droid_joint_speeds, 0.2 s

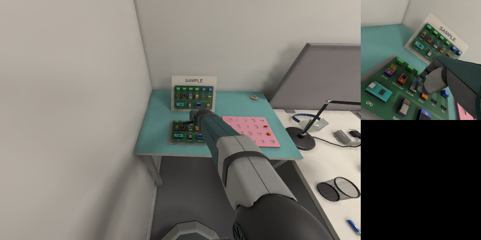R joints -89 35 85 20 11, 56 677 50, -11 6 -99, 18 98 4, 2, tips 15 34 125, 16 58 126, 7 45 64. Torso joints 477. Base. Head 83 49. Camera -51 250 605, 7 65 -76, 99 -11 0

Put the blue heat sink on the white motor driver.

[0.00, 0.00, 0.00, 0.00, 0.00, 0.93, 0.005, -0.023, 0.001, -0.005, 0.029, 0.002, 0.000, 0.000, 0.000, 0.000, 0.000, 0.000, 0.00, 0.00, 0.00]
